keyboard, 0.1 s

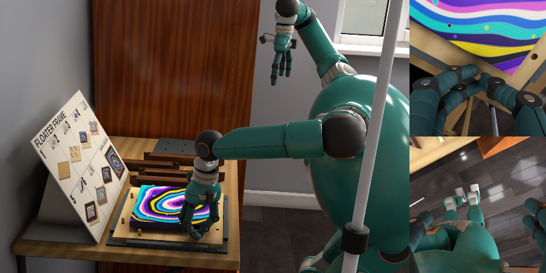R 276 453 1750, 0 100 0, 41 0 91, 113, tips 0 -65 145, 12 64 147, -12 65 146. L 17 693 1128, -8 100 3, 91 6 40, 0, tips 0 8 145, 12 -8 146, -12 -3 145. Base. Camera 736, 2 36 93, 100 -5 0

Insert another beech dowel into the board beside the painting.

R> x1 L> r2
